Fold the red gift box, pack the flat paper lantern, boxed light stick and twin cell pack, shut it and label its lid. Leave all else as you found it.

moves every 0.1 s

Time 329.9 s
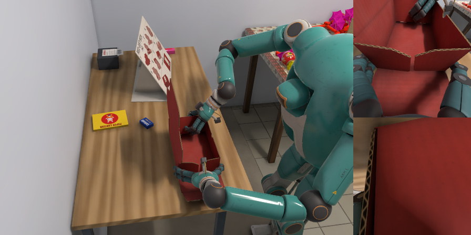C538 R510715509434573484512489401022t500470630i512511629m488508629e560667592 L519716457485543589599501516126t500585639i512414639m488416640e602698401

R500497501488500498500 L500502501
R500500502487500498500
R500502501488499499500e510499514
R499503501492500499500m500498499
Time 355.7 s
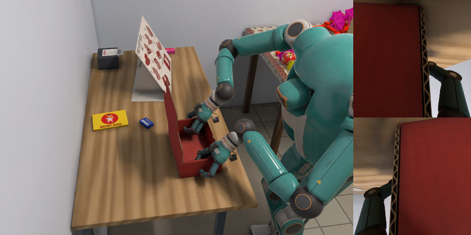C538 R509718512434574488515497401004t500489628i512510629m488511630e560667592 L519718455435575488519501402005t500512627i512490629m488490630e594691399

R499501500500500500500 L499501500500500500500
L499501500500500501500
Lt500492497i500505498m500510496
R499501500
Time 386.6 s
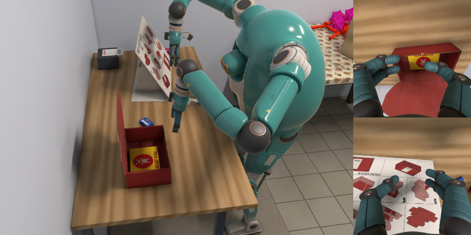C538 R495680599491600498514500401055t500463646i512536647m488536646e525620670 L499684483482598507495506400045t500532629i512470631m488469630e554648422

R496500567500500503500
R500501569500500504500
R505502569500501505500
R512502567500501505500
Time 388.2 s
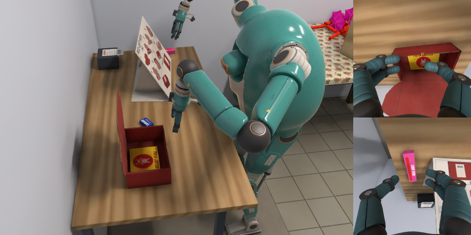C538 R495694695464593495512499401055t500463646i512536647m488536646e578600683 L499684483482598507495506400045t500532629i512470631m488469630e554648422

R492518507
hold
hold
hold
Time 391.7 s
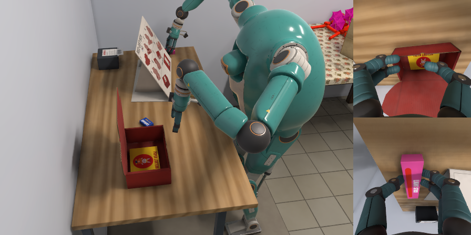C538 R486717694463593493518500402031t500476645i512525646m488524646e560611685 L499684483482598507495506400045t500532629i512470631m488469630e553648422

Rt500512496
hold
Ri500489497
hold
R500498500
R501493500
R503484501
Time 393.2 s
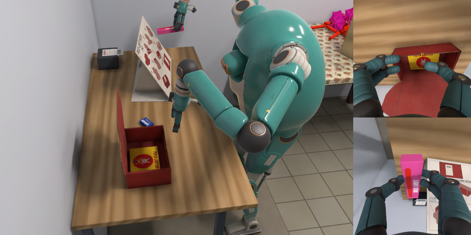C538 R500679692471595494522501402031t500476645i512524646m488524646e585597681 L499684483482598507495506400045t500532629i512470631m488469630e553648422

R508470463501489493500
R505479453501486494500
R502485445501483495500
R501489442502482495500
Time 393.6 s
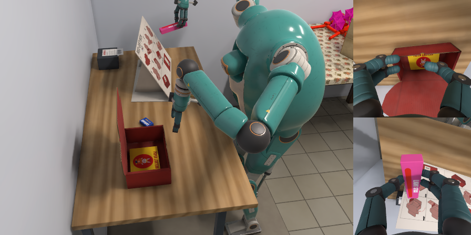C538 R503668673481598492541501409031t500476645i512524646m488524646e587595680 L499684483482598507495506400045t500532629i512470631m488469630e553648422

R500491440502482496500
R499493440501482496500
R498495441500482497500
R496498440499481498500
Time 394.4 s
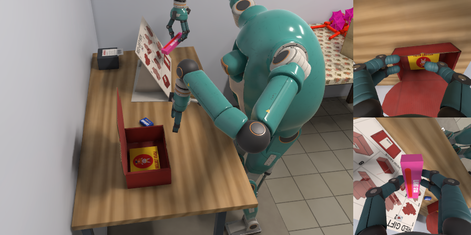C538 R501666621492599489583500445031t500476645i512524646m488524646e556605682 L499684483482598507495506400045t500532629i512470631m488469630e553648422

R492504440499482500500e438521483
R492507440498483500500e440519475
R491510442497485501500e446518471
R491514443497487501500
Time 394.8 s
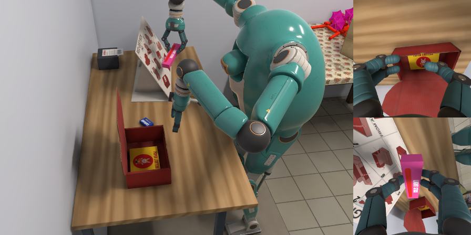C538 R497669595495599485595500468031t500476645i512524646m488524646e530614672 L499684483482598507495506400045t500532629i512470631m488469630e553648422

R490517444496488501500
R489517444495489501500
R489518444495489501500
R489518444495489501500
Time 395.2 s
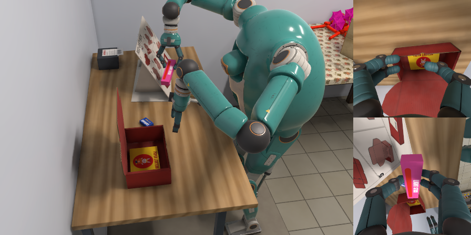C538 R493676570498598479599499485031t500476645i512524646m488524646e511624655 L499684483482598507495506400045t500532629i512470631m488469630e553648422

R489519444495489502500e473517457
R492515457496492502500
R496506480498496501500
R499501497
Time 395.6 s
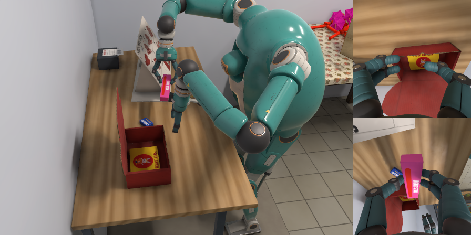C538 R490682552499597474600500497031t500476645i512524646m488524646e503630641 L499684482482598507495506400045t500532629i512470631m488469630e553648422

hold
hold
hold
B500501500
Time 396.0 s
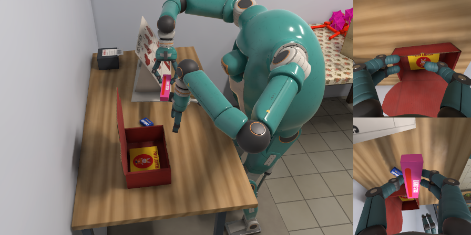C538 R490682553499597474600500497031t500476645i512524646m488524646e503630641 L499684483482598507495506400045t500532629i512470631m488469630e553648422

B500503500
B501508500
B501514500
B501519500
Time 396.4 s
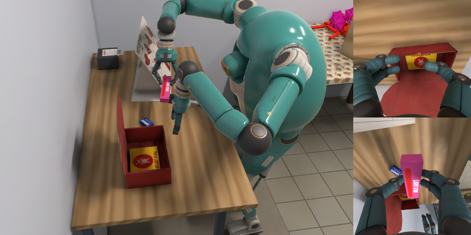C538 R490682549499596474600500497031t500476645i512524646m488524646e503630638 L499684478482598507495506400045t500532629i512470631m488469630e554648419

B502523500
B502528499
B502531499
B503533500
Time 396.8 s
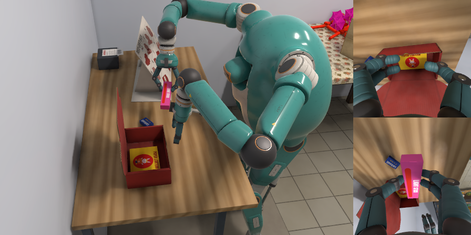C538 R491682536499596474600500497031t500476645i512524646m488524646e504630627 L500684466482598507494506400045t500532629i512470631m488469630e554648407

B503535500
B503536499
B503535499
B502534500
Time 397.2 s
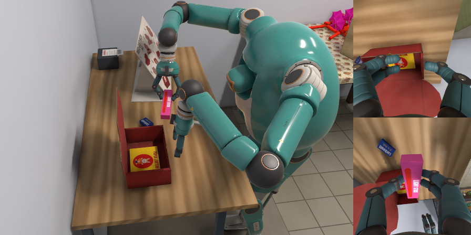C538 R492682521499597474600500497031t500476645i512524646m488524646e505630611 L501684450482598507494506400045t500532629i512470631m488469630e555648392

B502533500
B502530500
B502525499
B502521499
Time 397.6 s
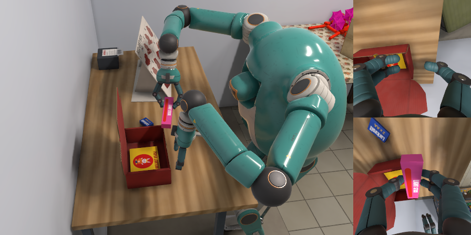C538 R493682508499597474600500496031t500476645i512524646m488524646e506630598 L502684438482598507494506400045t500532629i512470631m488469630e556648379

B501516500
B501511500
B500506500
hold
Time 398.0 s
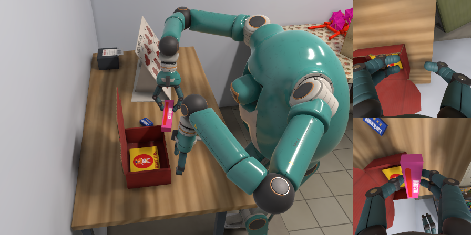C538 R493682504499597474600500496031t500476645i512524646m488524646e506630593 L502684434482598507494506400045t500532629i512470631m488469630e556648373

hold
hold
hold
hold
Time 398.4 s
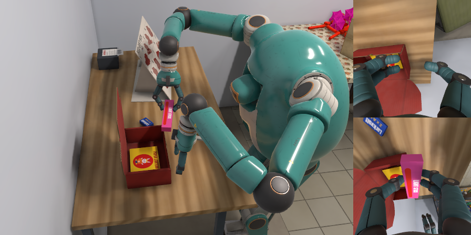C538 R493682504499596474600500496031t500476645i512524646m488524646e507630593 L502684434482598507494506400045t500532629i512470631m488469630e556648373

R492503491499498500500
R483507481498496500500
R474511469496494500500
R467513460495492500500
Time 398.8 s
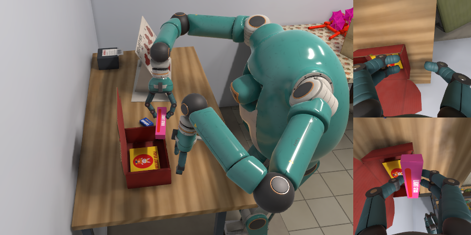C538 R484685494502595470600499504031t500476645i512524646m488524646e504633586 L502684434482598507494506400045t500532629i512470631m488469630e556648373

R465516459495492500500
R467517462495493500500
R473521471496494501500
R480523479497496501500
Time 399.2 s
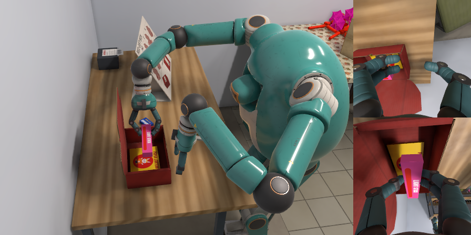C538 R471694479506593464599499514031t500476645i512524646m488524646e500640569 L502684434482598507494506400045t500532629i512470631m488469630e556648373

R489515489
hold
R499500500
hold
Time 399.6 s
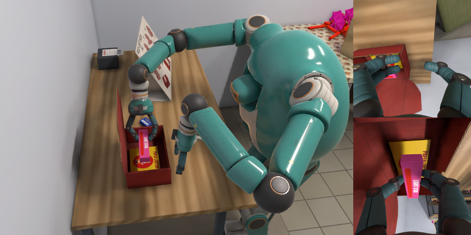C538 R469696477505593463599500514031t500476645i512524646m488524646e500642565 L502684434482598507494506400045t500532629i512470631m488469630e556648373

R500501500
R500506500
R500514500
R500522500
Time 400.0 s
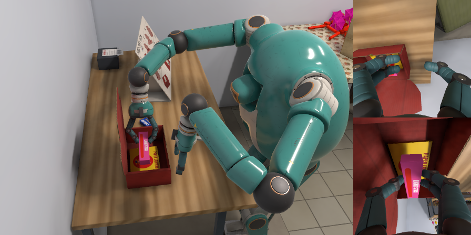C538 R469700477505593463599500514031t500476645i512524646m488524646e501644565 L502684434482598507494506400045t500532629i512470631m488469630e556648373

R500527500500499500500e502512498
R500526500e502511498
R500522501e502510499
R500517500
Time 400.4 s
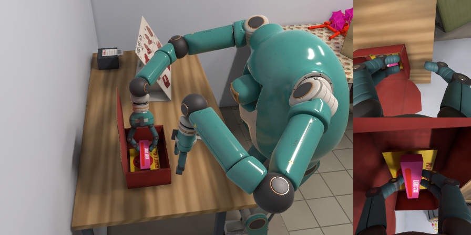C538 R469711477506593463599500515031t500476645i512524646m488524646e501649564 L502684434482598507494506400045t500532629i512470631m488469630e556648373

R500513500
R500506500
hold
hold
hold
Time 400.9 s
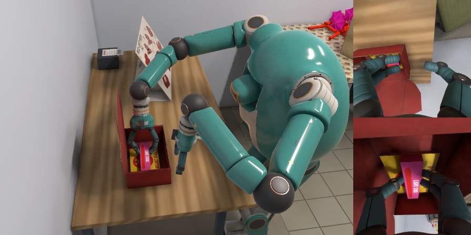C538 R469713477505593463599500515030t500476645i512524646m488524646e502651564 L502684434482598507494506400045t500532629i512470631m488469630e556648373

hold
R500500501
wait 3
R500499500t500506499i500495499m500495499
Rt500501500i500499500m500499500
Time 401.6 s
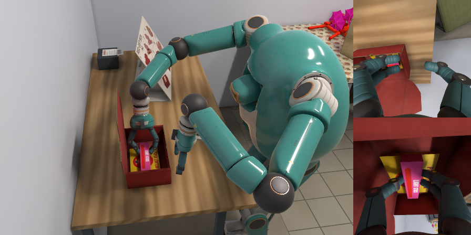C538 R469713478505593463599500515031t500476645i512524646m488524646e502651564 L502684434482598507494506400045t500532629i512470631m488469630e556648373

R500498500t500499500i500502500m500502500
R500497500t500498500i500503500m500503500
R501488500t500497500i500504500m500504500
R502477500t500495500i500504500m500504500
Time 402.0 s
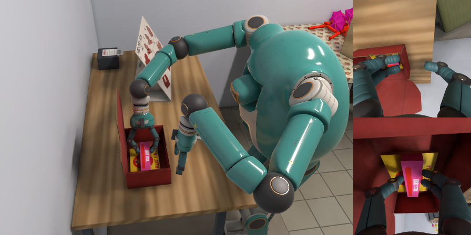C538 R469711478505593463599500515037t500473646i512527647m488527646e502650565 L502684434482598507494506400045t500532629i512470631m488469630e556648373

R505466501
R506463501t500497500
R504474500
Rm500501500
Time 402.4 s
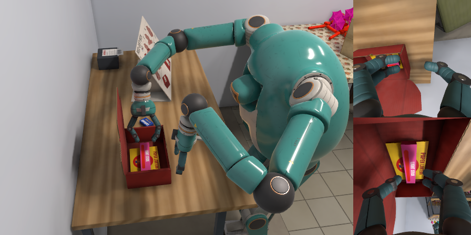C538 R471697478505593463599501515044t500469646i512530647m488530646e501643567 L502684434482598507494506400045t500532629i512470631m488469630e556648373

hold
hold
Lm500500501
Lt500505506i500495506m500495506
Lt500518515i500481514m500482514
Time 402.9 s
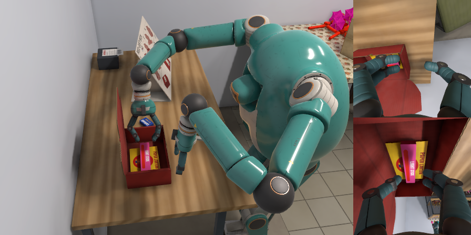C538 R472697478505593463599500515044t500469646i512530647m488530646e500643567 L502684434482598507494506400048t500533631i512468632m488468632e556648373

Lt500532516i500467515m500467515
Lt500536509i500465509m500465509
hold
Lt500512498i500490499m500490499
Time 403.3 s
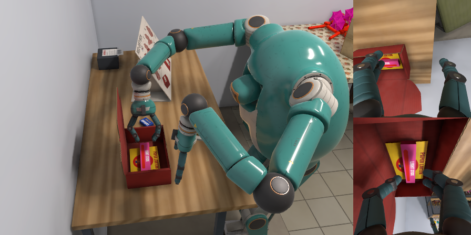C538 R472697478505593463599500515044t500469646i512530647m488530646e500643567 L502684434482598507494506400126t500572647i512429647m488429647e556648373

Lt500503499m500497500
Li500499500
R500499501500501500500t500496500i500504500m500504500 L499500498t500496500i500504500m500505500
R500493504501503500500t500487500i500512500m500512500 L493500485500500499500t500488500i500512500m500512500
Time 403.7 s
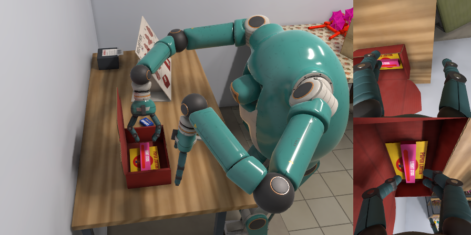C538 R472697478505593463599500515046t500468646i512531647m488531646e500643567 L502684434482598507494506400126t500574646i512428647m488427647e556648373

R499487509503507499500t500483500i500517500m500517500 L487499472500499498500t500488500i500512500m500511500
R498486519506514498500e500483512 L485499465500499498500t500490499i500511499m500511499
R498490530509521497500e500481516 L485499467t500493500i500511500m500511500
R498493535511525497500 L491499480500500499500t500495500i500512500m500511500
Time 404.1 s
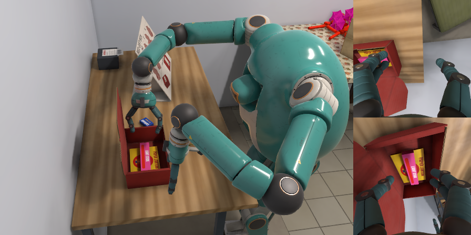C538 R471692486501596471600497494078t500452646i512547647m488547646e500637572 L496683420484599507495506400099t500560646i512444647m488443647e560645370

R498495537511526496500 Lt500495500i500512500m500512500
R497495537511526496500 Lt500494500i500512500m500512500
R497496537512526497500 Lt500492500i500512500m500512500
R497498538511525497500 Lt500491500i500512500m500512500
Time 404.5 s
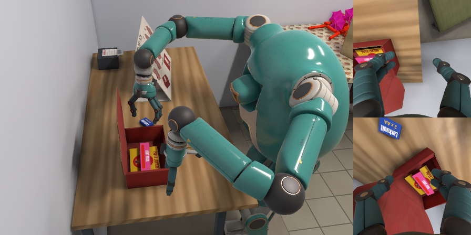C538 R470690503498599488589497455079t500451646i512548647m488548646e501632578 L495683419485599507495506400077t500552646i512458647m488457647e560645370

R497501540509524497500 Lt500491500i500512500m500512500
R498508541507523497500e506496520 Lt500491500i500512500m500512500
R498515539505519498500e507500521 Lt500491500i500505500m500505500
R499523531502514499500e508507519 Lt500489500i500505500m500505500
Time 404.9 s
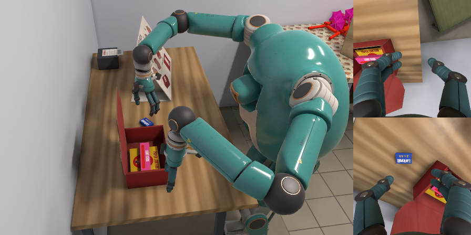C538 R469694521500600499570500428079t500451646i512548647m488548646e504631587 L495683419485599507495506400053t500541646i512471647m488470647e560645370

R500527523501510500500e507511515 Lt500488500m500504500
R500518513 Lt500495500i500501500m500501500
Lt500494499i500506499m500507499
R499500499500500500500 Li500501500m500501500
